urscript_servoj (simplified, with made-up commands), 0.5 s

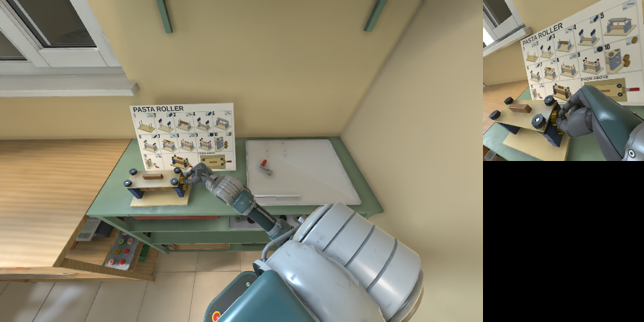R joints -7 18 -9 124 7 -48 78, 515 -107 92, 52 66 -54, 79 -61 1, 0, tips 15 37 124, 16 54 125, 6 44 75, -10 40 66, -21 39 59. Torso joints 722. Base. Head -39 50. Camera 108 -55 619, 50 -40 -77, -63 -78 0
servoj([-0.1252, 0.3058, -0.1583, 2.1610, 0.1269, -0.8447, 1.3698])
rq_move(255)
set_thumb([0.015, 0.037, 0.124])
set_index([0.016, 0.054, 0.125])
set_middle([0.006, 0.044, 0.075])
set_ring([-0.010, 0.040, 0.066])
set_little([-0.021, 0.039, 0.059])
set_torso([0.722])
set_base([0.000, 0.000, 0.0000])
set_head([-0.6801, 0.8744])

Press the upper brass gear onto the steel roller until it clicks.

servoj([-0.1188, 0.2914, -0.1725, 2.1460, 0.1182, -0.8286, 1.3672])
rq_move(253)
set_thumb([0.016, 0.043, 0.122])
set_index([0.017, 0.050, 0.123])
set_middle([0.006, 0.044, 0.070])
set_ring([-0.010, 0.040, 0.063])
set_little([-0.021, 0.039, 0.056])
set_base([0.000, 0.000, 0.0023])
